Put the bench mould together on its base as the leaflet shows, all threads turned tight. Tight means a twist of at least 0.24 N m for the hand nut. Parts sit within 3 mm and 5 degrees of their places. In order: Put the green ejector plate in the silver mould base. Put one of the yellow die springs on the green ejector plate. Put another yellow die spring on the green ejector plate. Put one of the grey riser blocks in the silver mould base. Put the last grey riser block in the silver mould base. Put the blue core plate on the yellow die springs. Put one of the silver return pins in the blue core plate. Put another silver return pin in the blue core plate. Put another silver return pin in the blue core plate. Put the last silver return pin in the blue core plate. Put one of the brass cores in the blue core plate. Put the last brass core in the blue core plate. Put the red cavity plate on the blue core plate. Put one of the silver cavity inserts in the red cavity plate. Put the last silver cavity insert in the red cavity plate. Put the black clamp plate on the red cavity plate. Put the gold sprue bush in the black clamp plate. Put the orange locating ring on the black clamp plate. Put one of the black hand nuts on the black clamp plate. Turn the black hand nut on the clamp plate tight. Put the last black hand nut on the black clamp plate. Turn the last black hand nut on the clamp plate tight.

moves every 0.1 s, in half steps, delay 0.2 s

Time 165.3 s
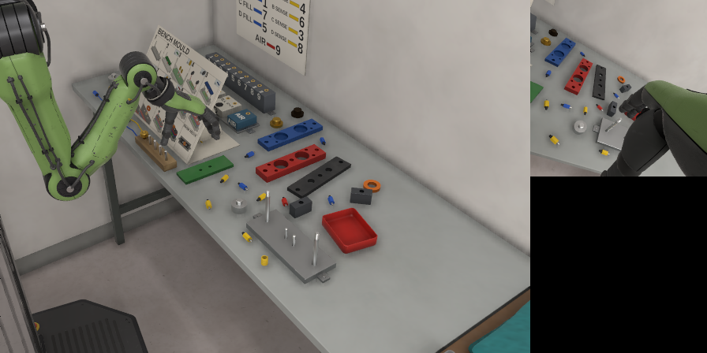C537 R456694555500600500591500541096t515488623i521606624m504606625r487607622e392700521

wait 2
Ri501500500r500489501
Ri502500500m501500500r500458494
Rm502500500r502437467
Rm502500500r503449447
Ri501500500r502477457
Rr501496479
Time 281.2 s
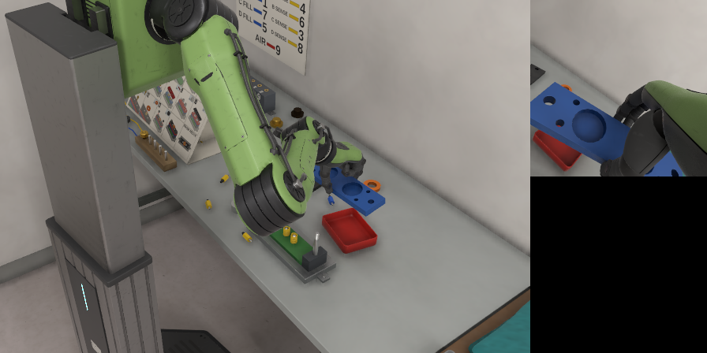C537 R539706528512599509583485554052t515513624i524580625m506580625r490543556e490656439

R430544540491498515500
R429558541492490517500
R440570536495488513500
R457574526498490510500
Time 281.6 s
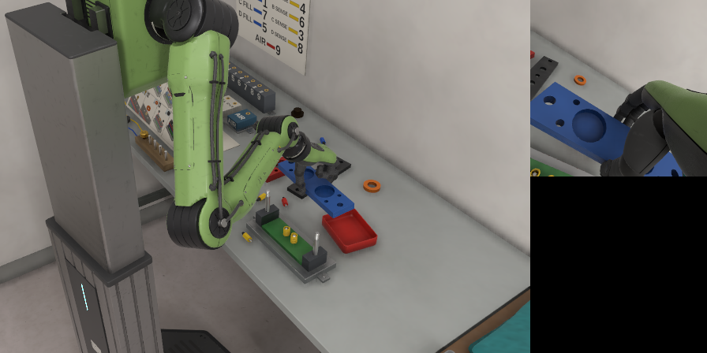C537 R527714535503600504584495553052t515513624i524580625m506580625r490543556e464675459

R474564514
R486548504501498502500
R494526501502498499500
hold
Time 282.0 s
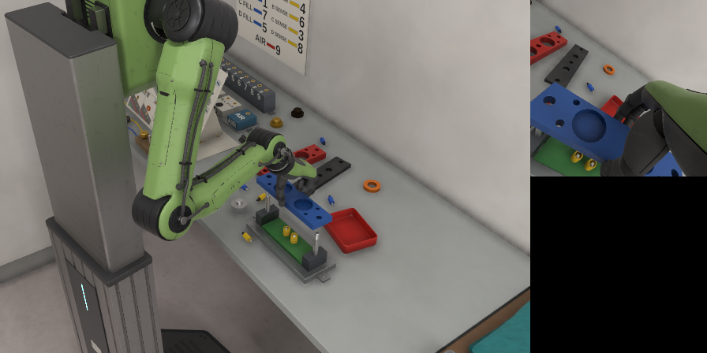C537 R518730539497600502581502558052t515513624i524580625m506580625r490543556e454678467

hold
R498496501
hold
hold
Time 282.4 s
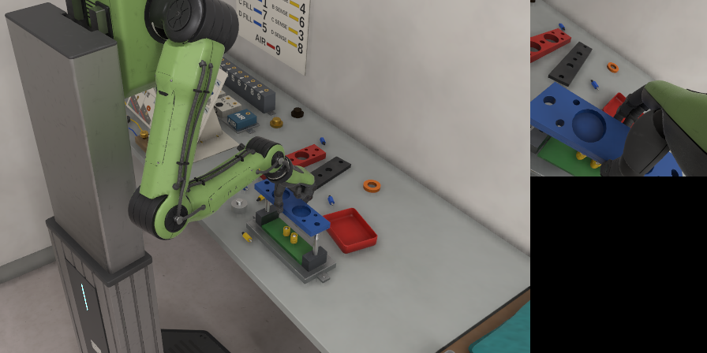C537 R518731539497600502581501559052t515513624i524580625m506580625r490543556e453677467

R500498500
R500502500e500508500
R498504501e500512500
hold
hold
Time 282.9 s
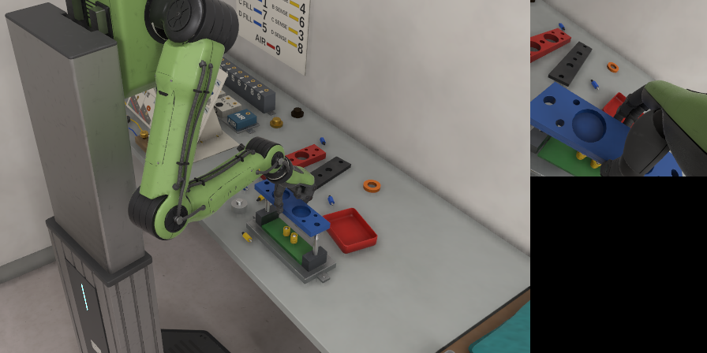C537 R518732539497600502581501559052t515513624i524580625m506580625r490543556e453679467

hold
hold
R503504501
R505508502502502499500
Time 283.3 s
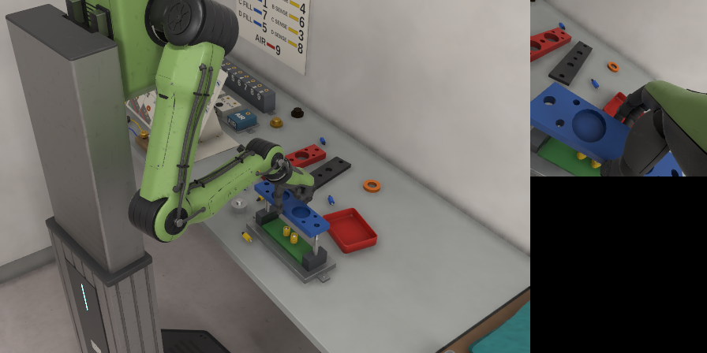C537 R518732539497600502581501559052t515513624i524580625m506580625r490543556e453679467

R505510502
R503512501
R500518500
R498524501
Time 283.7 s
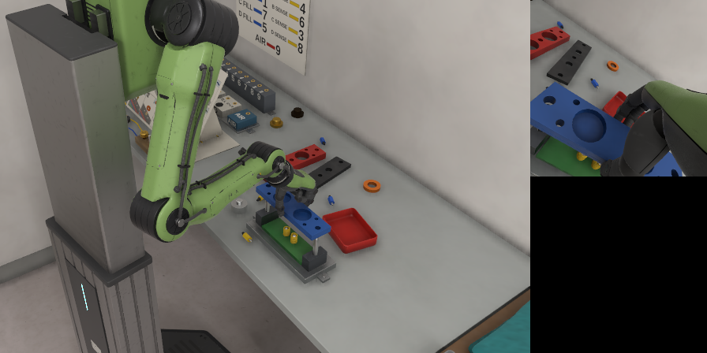C537 R519735539497600503581500558052t515513624i524580625m506580625r490543556e454679467

R498536501
R498542501500500500500
R500544500
R500540500
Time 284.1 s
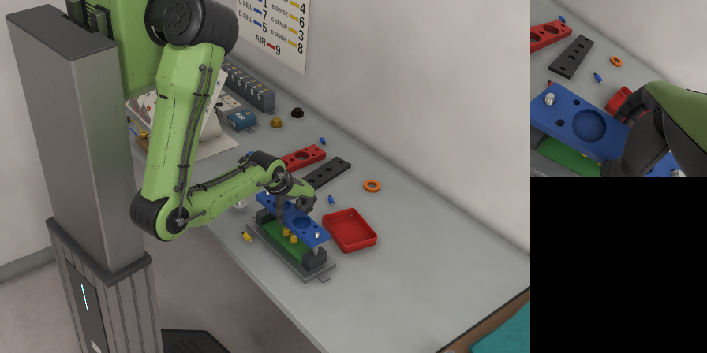C537 R519743540497600503581500558052t515513624i524580625m506580625r490543556e453680469

R498532501
R498522501
R500508500502502499500
hold
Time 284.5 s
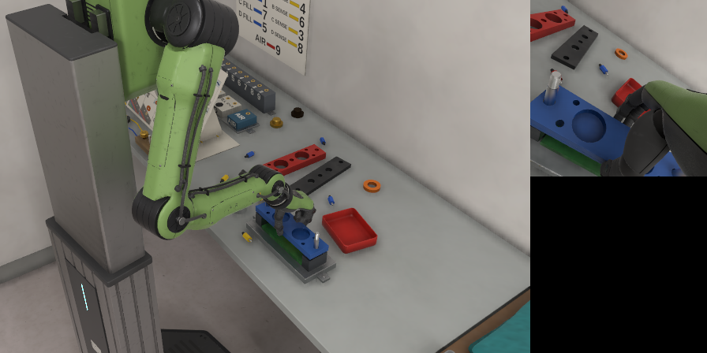C537 R519751540497600504581500558052t515513624i524580625m506580625r490543556e454681471

R499498498500500500500
hold
hold
R498498501
Rt503530494i499486498m500486497
R498500501
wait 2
R498502501t501515498i499493499m500493498
Rt500499500i500499500m500499500
Rt500499500i500502500m500501500
Rt500497500i500503500m500503500
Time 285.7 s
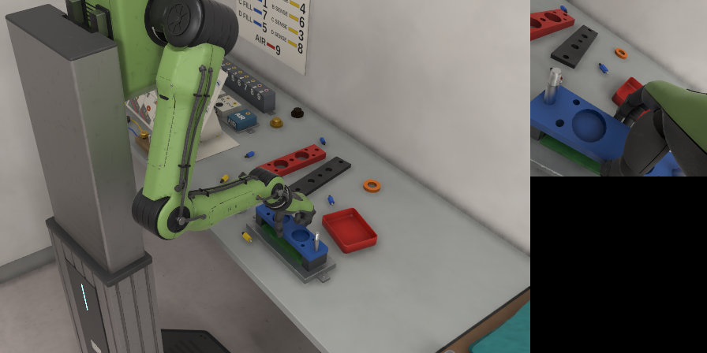C537 R519751539497600504581500558055t515511624i524581625m507581625r490543556e454681471

Rt500497500i500504500m500504500
R498500501t500493500i500507500m500507500r500499502
Rt500495500i500504500m500505500r500498506
Rt500498500m500502500r500497507
R500492500r500498506
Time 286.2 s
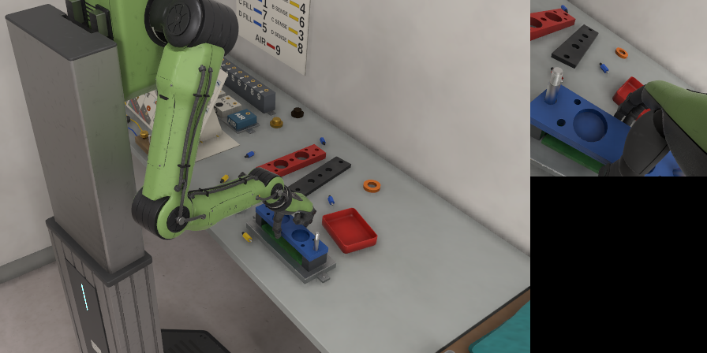C537 R519751540497600504581500558068t515505625i524588625m507588625r490542560e454681471

R500482500r500499504
R500476500r500500503
R500476500
R500482500
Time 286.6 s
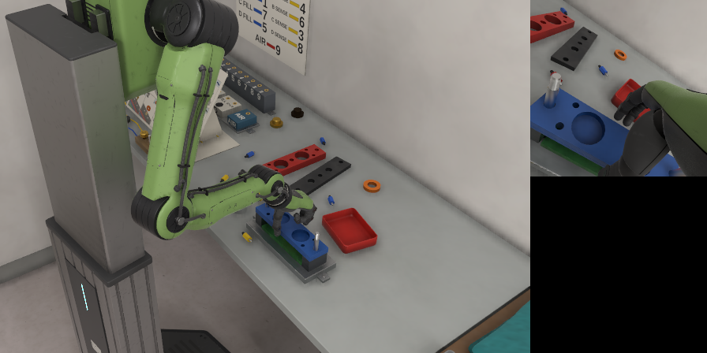C537 R519747540497600504581500558067t515505625i524587625m507587625r490540565e453681470

hold
R500498500
hold
hold
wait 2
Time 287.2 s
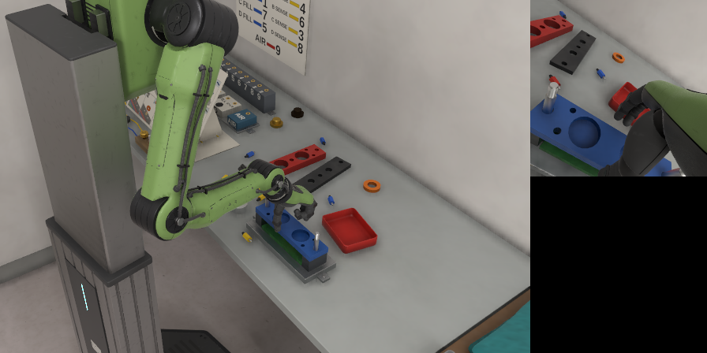C537 R519746539497600504581500558067t515505625i524587625m507587625r490540566e453680470

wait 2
Ri499501500m500499500
Rt501496501i498506501m499488496
Rt501490500i495512500m498466480
Rt500485499i493515499m499461462
Rt500487498i494512498m501471459
Rt500492498i496506498
hold
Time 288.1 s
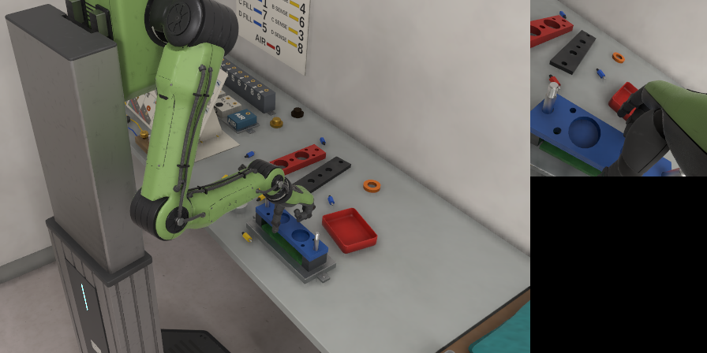C537 R519746539497600504581500558068t515493624i518602625m505549597r490540566e453680470

Rm500499494
Rm500500495
hold
hold
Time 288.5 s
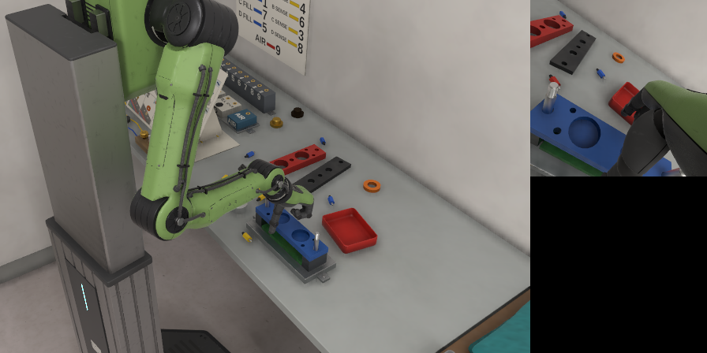C537 R519746539497600504581500558069t515488623i515601625m506543576r490540566e453680470

hold
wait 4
R512486508497498499500t500514501i500492500
R528474518497498497500t500517501i500489500
R550474532497496493500t500516501i500489500
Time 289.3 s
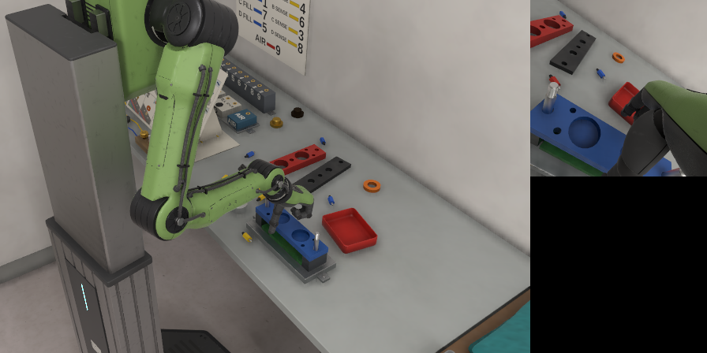C537 R521744541498600503581500559060t515495624i515597626m506543574r490540566e454681470

R566482545496492491500t500514500i500489499
R570490547494492492500t500514500i500488500
R563496542494492492500t500513500i500487500
R550504532497494493500t500511500i500487500
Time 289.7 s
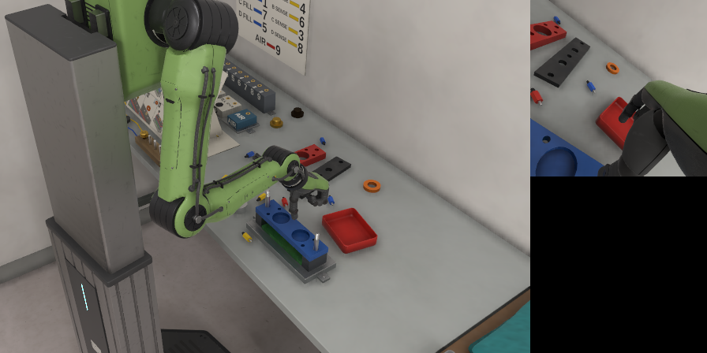C537 R532740548503600500578498562037t515512624i515584625m506543574r490540566e464685478

R534508522498496495500t500509500i500488500
R518506510t500508500i500489500
Rt500508500i500496500
R500500500t500502500i500496500
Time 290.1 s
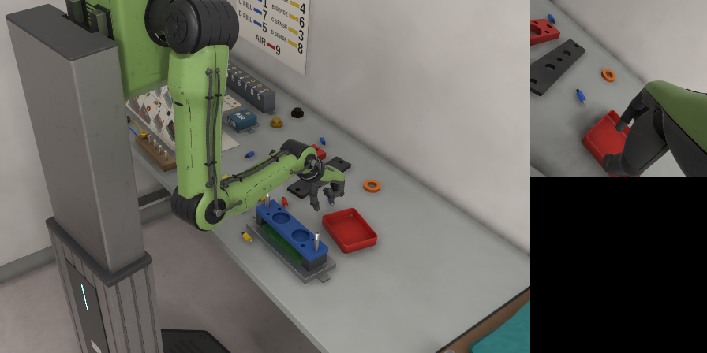C537 R541742554507600498576496565015t515525624i515567625m506543574r490540566e470687485

Rt500503500
Rt500508498i501489498m500500499r500500499
Rt500502500i500499500m500501500r500500501
Rt501511497i501489497m500500499r500500499 B499500504
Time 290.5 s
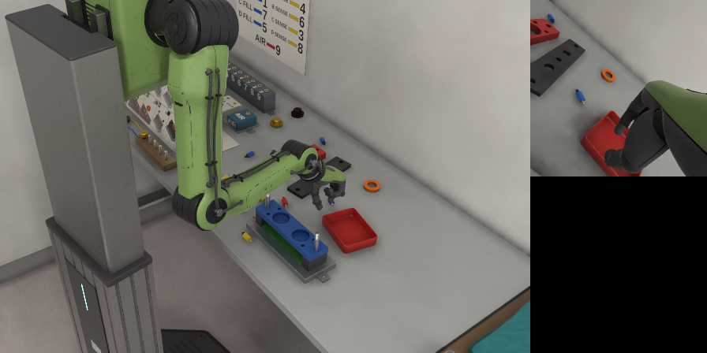C537 R541742554507600498576496565009t515529624i516564625m506543574r490540566e470687485

Rt500497501i499504501m500500501r500500501 B497500512
B495500521
B493500530
R498498501 B491500538
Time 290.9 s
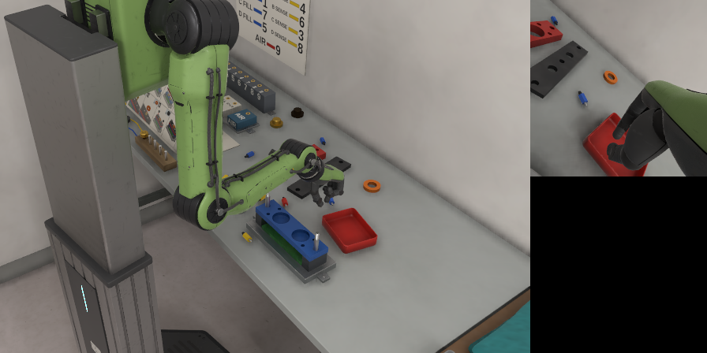C537 R538742557507600499573496568007t515531624i515563625m506543574r490540566e470687485

B489500546
B488499553
B486499559
R499500502 B485499564
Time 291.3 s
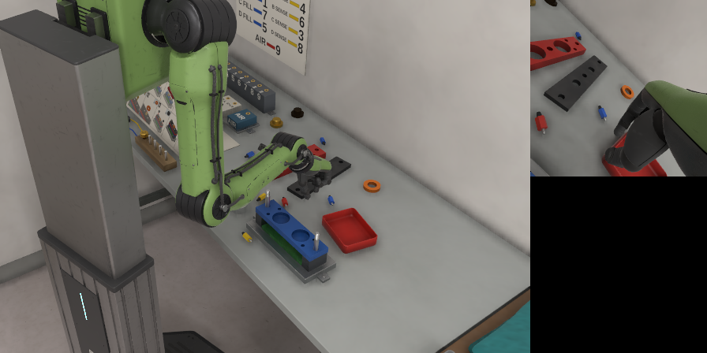C537 R530742567507600499564496577009t515529624i515564625m506543575r490540566e472687487

B484499569
B483499573
R500500500500500500500 B482499578
B481498580
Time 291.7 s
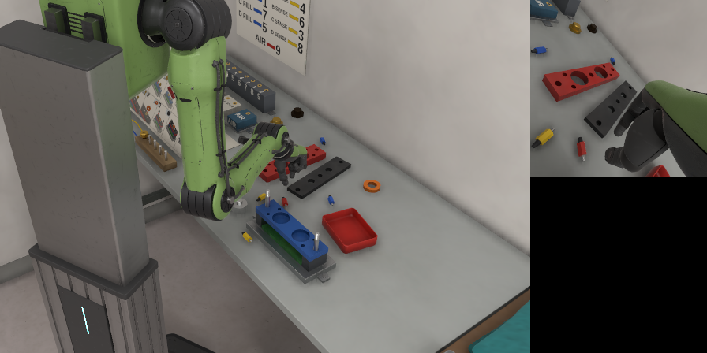C537 R513742582507600501547496588009t515529624i515564625m506543575r490540566e473687492

B481498582
B481498580
B481498580
B481498579
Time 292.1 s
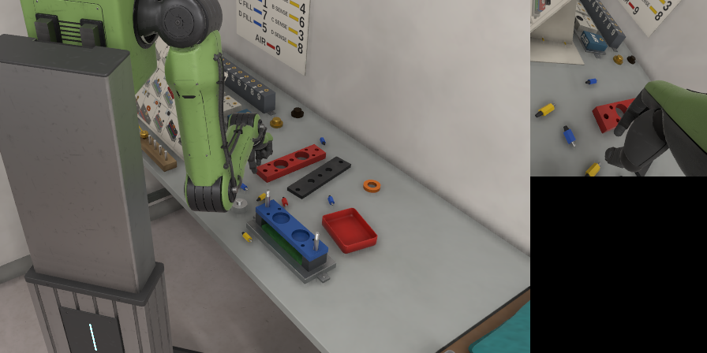C537 R491742594506600503523496597009t515529624i515564625m506543575r490540566e474687497

B482499577
B483499574
B483499571
B484499566
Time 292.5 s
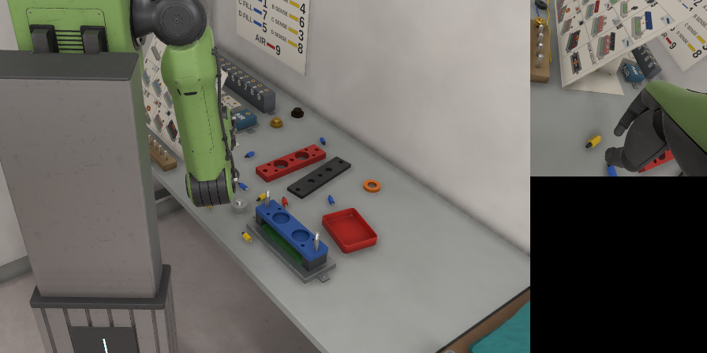C537 R467742600506600504500496600009t515529624i515564625m506543575r490540566e474687502

B486499561
B488499554
B489499548
B491499539
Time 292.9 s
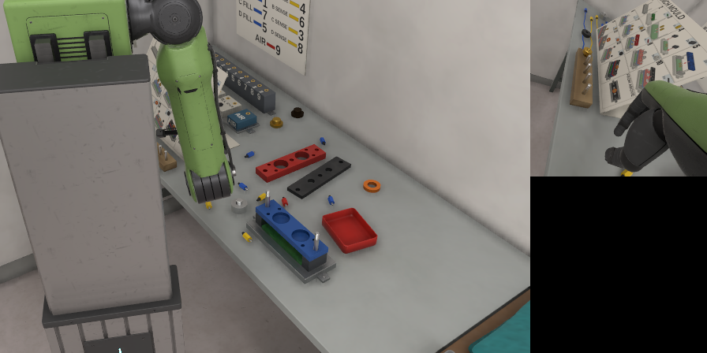C537 R447741601505600505481496598009t515529624i515564625m506543575r490540566e472687505

B492499532
R501500498 B494499523
B497499515
R501500501
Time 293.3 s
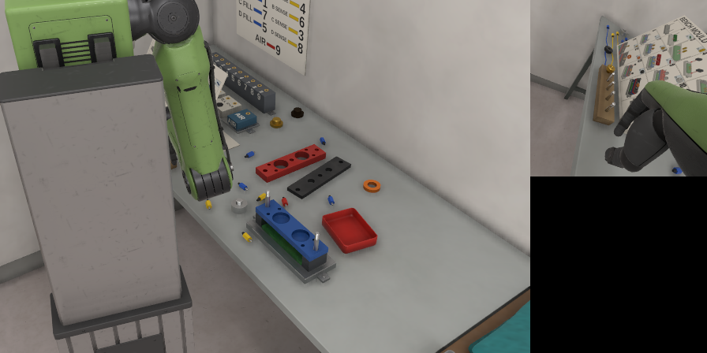C537 R437742599504600506471496596009t515529624i515564625m506543575r490540566e472687507

hold
hold
hold
hold
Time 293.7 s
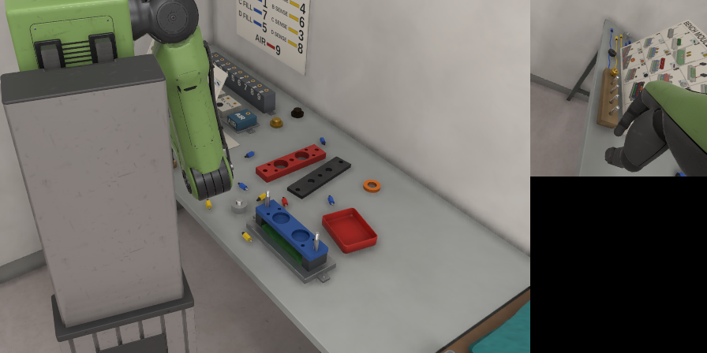C537 R436742600504600506470496595009t515529624i515564625m506543575r490540566e472687507

R495492517501498499500 B500500500
R491488540503496497500
R486494563505494494500
R483506579504492493500
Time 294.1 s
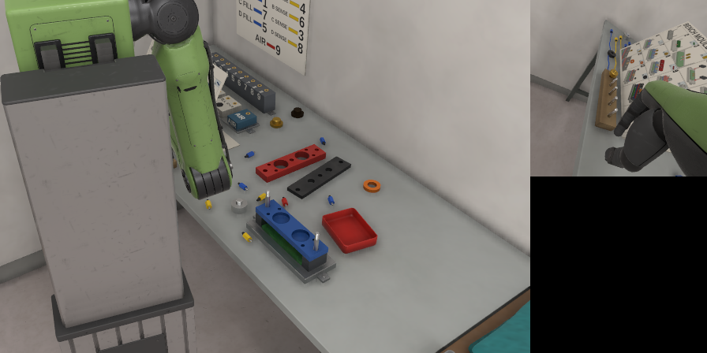C537 R435740605506600507469495595009t515529624i515564625m506543575r490540566e470688511

R481512580504492493500
R484516572505492494500
R490520553504494496500
R495518533503496497500
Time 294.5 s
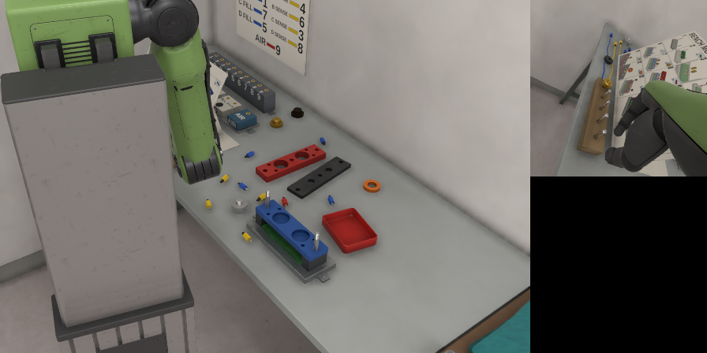C537 R431743620510599511463494593009t515529624i515564625m506543575r490540566e464688526

R497510516
hold
hold
R496522499500498500500
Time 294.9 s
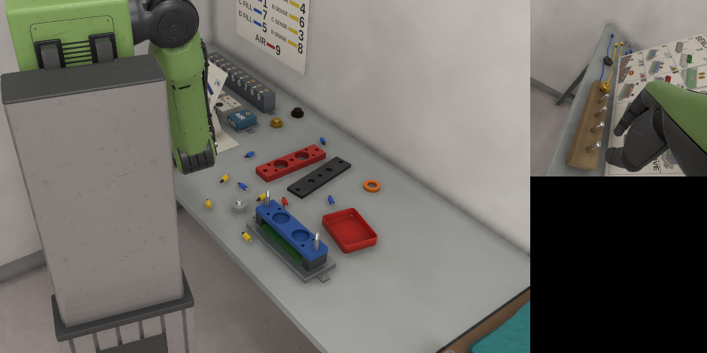C537 R431745625511599512461493592009t515529624i515564625m506543575r490540566e462688530

R492542500500496500500
R492542500
R497530500
R500516500
